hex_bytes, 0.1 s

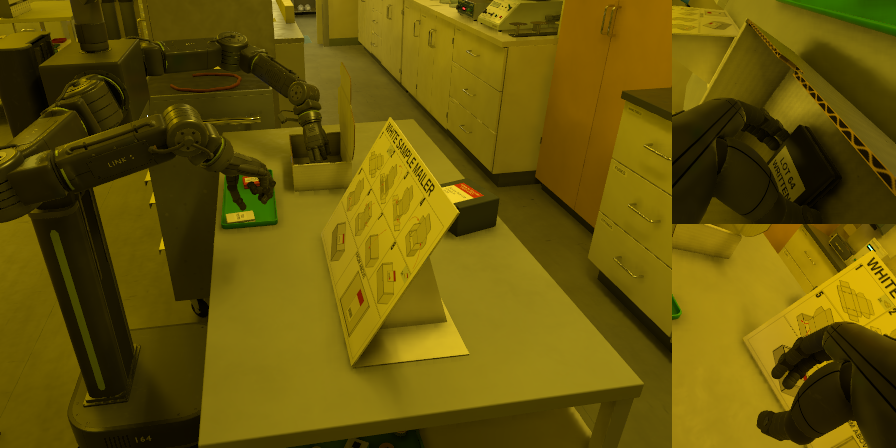R -168 465 930, 8 100 4, 83 -9 55, 28, tips 12 19 104, 20 60 105, 5 59 105, -8 34 56, -18 33 50. L -63 604 1417, 21 98 2, -10 0 99, 64, tips 13 -1 104, 20 -78 105, 6 -78 105, -8 -34 55, -18 -33 50. Base. Camera 621, -1 49 87, 100 2 0

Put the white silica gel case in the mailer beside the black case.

800800800800800800A478008008008008008008008008008008008008008008007D07FC7148008008003097FD80F800800800800800800800800800800800800800800800800
